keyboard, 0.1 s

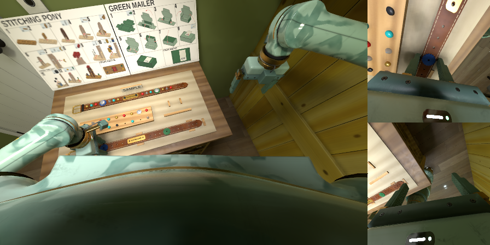R 242 370 298, 0 100 -1, 100 0 -1, 110. L -346 523 114, 0 100 0, 41 0 -91, 43. Base. Camera 1398, 0 91 40, 100 0 0

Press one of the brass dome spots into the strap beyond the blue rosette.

L> r6
